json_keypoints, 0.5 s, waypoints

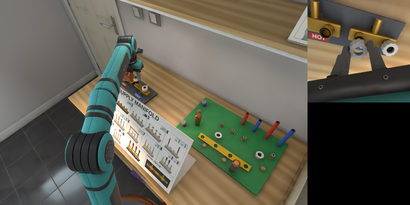R 613 539 111, 0 0 -100, 49 -87 0, 33. Base. Camera 269 -177 833, 32 54 -78, 76 -64 -13
{"arm": {"points": [612.9, 538.8, 231.0, 600.0, 561.7, 110.9, 625.9, 515.5, 111.0]}, "base": [0.0, 0.0, 0.000]}

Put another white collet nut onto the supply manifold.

{"arm": {"points": [613.5, 536.8, 211.7, 603.0, 555.4, 91.7, 624.0, 517.9, 91.8]}}
